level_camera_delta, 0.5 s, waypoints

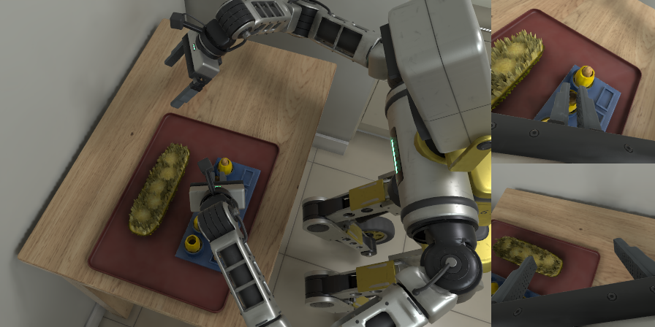R -146 764 628, -66 74 -14, -20 1 98, 110. L -50 891 454, -5 64 76, 100 0 7, 11. Base. Camera 1725, 1 88 48, 100 -2 0

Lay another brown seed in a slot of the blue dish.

R500501500 L500475500500500500498 B501500500
